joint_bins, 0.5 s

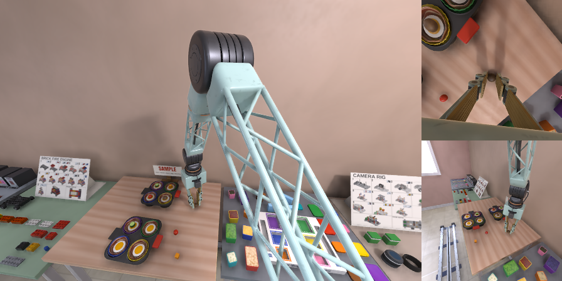R joints -31 43 108 0 29 -5, 664 384 883, 0 0 -100, 58 -81 0, 27. Torso joints 136. Base. Camera 71 221 1597, 89 11 -44, 12 -99 0

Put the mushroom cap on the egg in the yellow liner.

107 116 141 128 127 149 39 128 128 128 128
